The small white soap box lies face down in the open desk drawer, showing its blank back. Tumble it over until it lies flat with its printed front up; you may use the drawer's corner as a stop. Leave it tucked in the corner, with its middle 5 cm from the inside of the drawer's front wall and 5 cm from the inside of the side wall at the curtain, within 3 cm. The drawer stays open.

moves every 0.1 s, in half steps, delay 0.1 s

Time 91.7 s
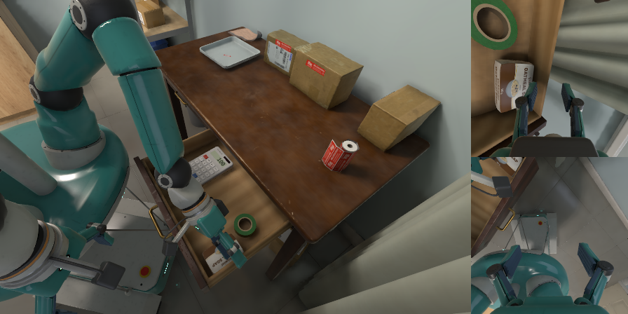C552 R444601268500600500482500402096e382510250 L502634283552569450551428453045e449537351

L493480512
L493478510
L497490503
hold
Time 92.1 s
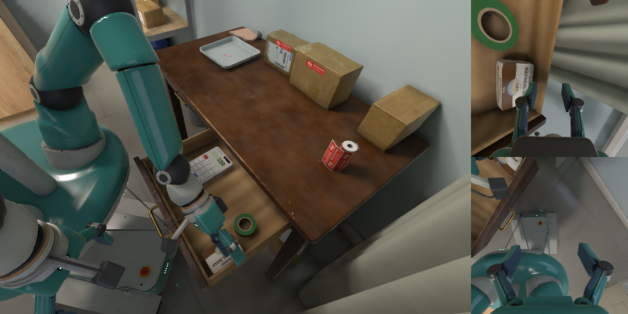C552 R444601268500600500482500402096e382510250 L501632285552569450551428453045e448536352

hold
L490476513500500500540
L481456529500500500540
L474440545500500500540
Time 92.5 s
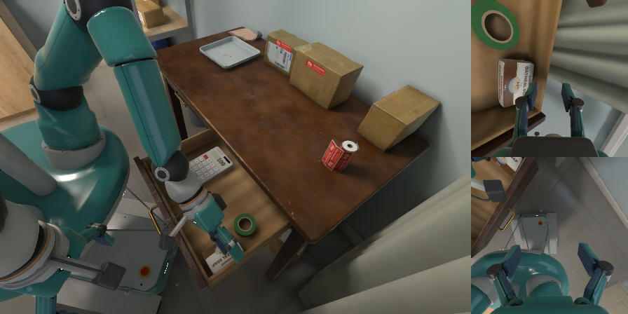C552 R444601268500600500482500402096e382510250 L500629287552569450551428453045e447534353

L466434559502500501540
L462434567502500501539
L462440568500500500500
L467452560
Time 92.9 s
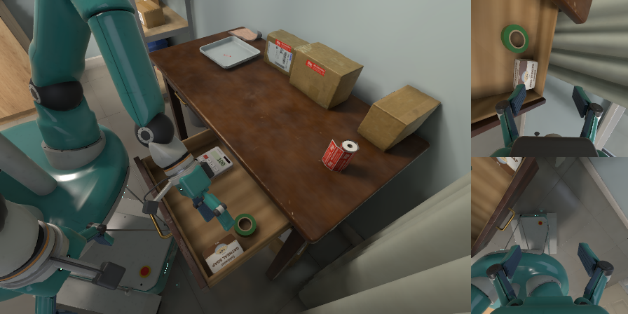C552 R444601268500600500482500402096e382510250 L493616299552570451551428453089e437522366

L475464548
L486480527
L494492508
hold
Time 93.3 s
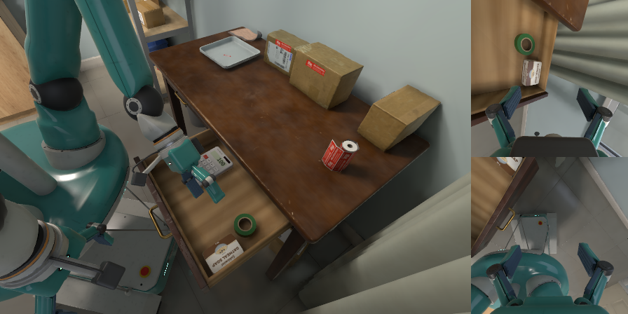C552 R444601268500600500482500402096e382510250 L488610308552569450551428453095e429516376

L500498500
hold
hold
hold
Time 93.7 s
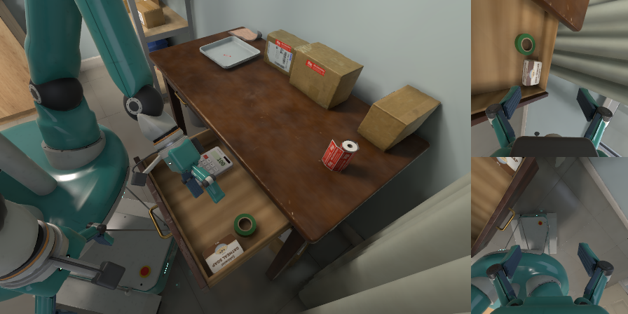C552 R444601268500600500482500402096e382510250 L488610308552570451551428453096e429516376

hold
hold
hold
hold
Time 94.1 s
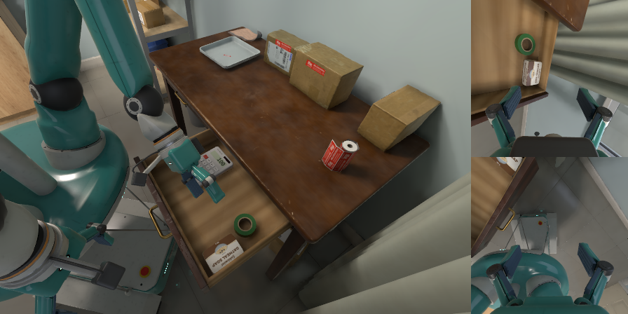C552 R444601268500600500482500402096e382510250 L488610308552570451551428453095e429516376

hold
hold
hold
hold
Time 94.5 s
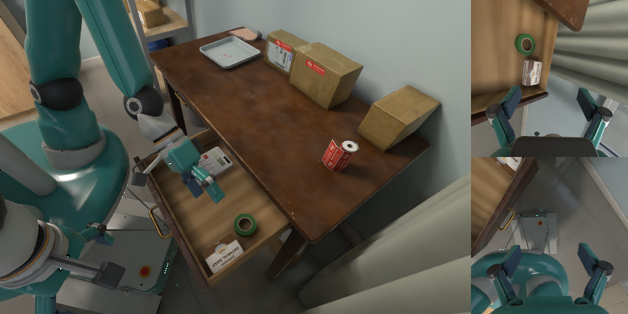C552 R444601268500600500482500402096e382510250 L488610308552570451551428453095e429516376

hold
hold
hold
hold
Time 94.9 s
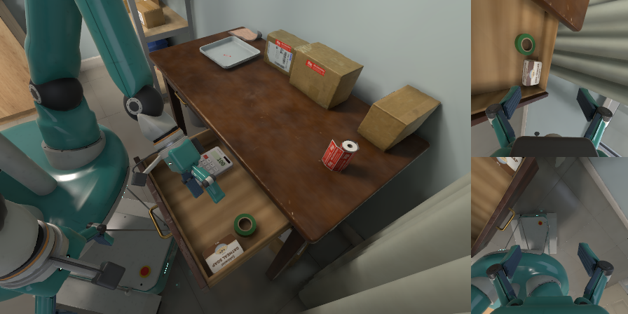C552 R444601268500600500482500402096e382510250 L488610308552570451551428453095e429516376

done
